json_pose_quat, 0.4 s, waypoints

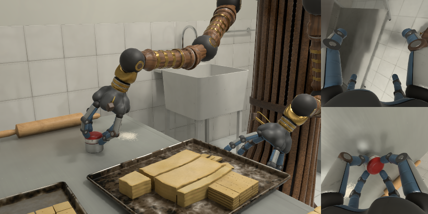R 948 -1 908, 40 -26 -88, 14 -93 34, 53, tips 0 -37 178, 36 1 177, 2 36 178, -37 0 178. L 475 276 766, 52 -34 -79, -51 -86 4, 195, tips 0 110 179, 110 0 179, 0 -110 179, -110 0 179. Camera 1339 968 1292, -54 -80 -27, -82 57 -2
{"right": {"position": [0.948, -0.001, 0.908], "rotation": [0.154, 0.964, 0.105, 0.189], "gripper": 0.053, "thumb": [0.000, -0.037, 0.178], "index": [0.036, 0.001, 0.177], "middle": [0.002, 0.036, 0.178], "ring": [-0.037, 0.000, 0.178]}, "left": {"position": [0.475, 0.276, 0.766], "rotation": [0.103, 0.913, -0.244, 0.310], "gripper": 0.195, "thumb": [0.000, 0.110, 0.179], "index": [0.110, 0.000, 0.179], "middle": [0.000, -0.110, 0.179], "ring": [-0.110, 0.000, 0.179]}}

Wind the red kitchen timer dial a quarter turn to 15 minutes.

{"right": {"position": [0.948, -0.003, 0.921], "rotation": [0.151, 0.966, 0.104, 0.184], "gripper": 0.060, "thumb": [0.000, -0.040, 0.178], "index": [0.039, 0.001, 0.177], "middle": [0.001, 0.040, 0.177], "ring": [-0.040, 0.000, 0.178]}, "left": {"rotation": [0.102, 0.913, -0.244, 0.310]}}
